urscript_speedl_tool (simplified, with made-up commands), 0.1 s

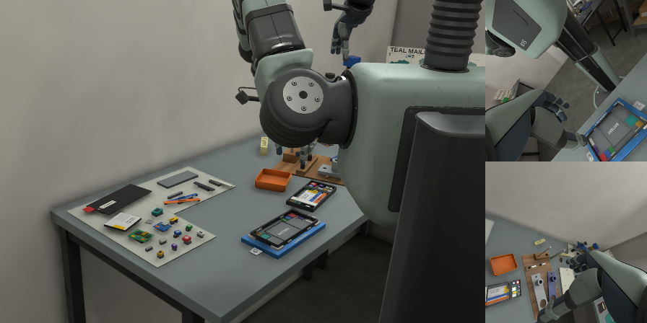R 252 215 1248, 0 100 0, -9 0 100, 81, tips 13 -10 103, 18 89 104, 3 90 105, -11 90 102. L 131 411 1051, 0 100 0, -76 0 66, 43, tips 12 -7 105, 16 -74 106, 3 -51 98, -10 -55 98. Base. Camera 618, 2 38 92, 100 -5 0

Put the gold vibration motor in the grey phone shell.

right: speedl(in_tool([0.000, 0.000, 0.000, 0.00, 0.00, 0.00]), a=5)
right: rq_move(0)
right: set_thumb([0.000, 0.000, 0.000])
right: set_index([0.000, 0.000, 0.000])
right: set_middle([0.000, 0.000, 0.000])
right: set_ring([0.000, 0.000, 0.000])
left: speedl(in_tool([0.000, 0.000, 0.000, 0.00, 0.00, 0.00]), a=5)
left: rq_move(66)
left: set_thumb([0.000, 0.027, -0.007])
left: set_index([-0.004, -0.017, -0.006])
left: set_middle([0.000, 0.010, -0.065])
left: set_ring([0.003, 0.022, -0.120])
set_base([0.000, 0.000, 0.00])
